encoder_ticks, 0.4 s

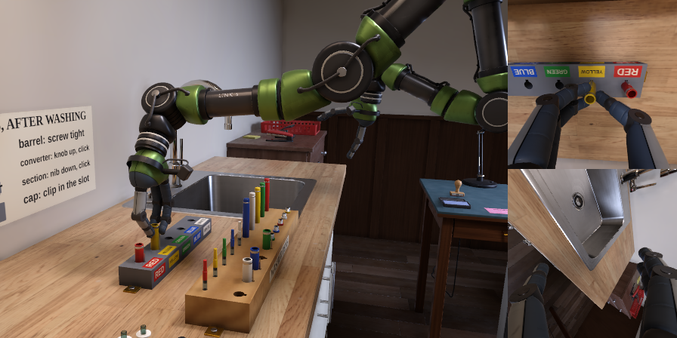R joints 20 -22 137 0 -109 2, 392 -338 201, 67 -27 -70, 64 -26 72, 126, tips 0 -75 146, 12 74 147, -12 74 147. L joints 3 36 48 -37 -82 -92, 668 308 81, -2 -5 -100, 6 100 -5, 5, tips 0 12 145, 12 -11 147, -12 -9 146. Torso joints 830. Base. Camera 260 1032 365, 27 -94 -20, -96 -28 2
2279,1795,3604,2049,813,2070,126,0,-75,146,12,74,147,-12,74,147,2079,2456,2599,1624,1112,998,5,0,12,145,12,-11,147,-12,-9,146,830,0,0,2048

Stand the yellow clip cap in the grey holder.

2279,1795,3604,2049,814,2070,126,0,-75,146,12,74,147,-12,74,147,2080,2458,2584,1623,1123,1006,0,0,5,142,12,-3,144,-12,-5,145,830,0,0,2048
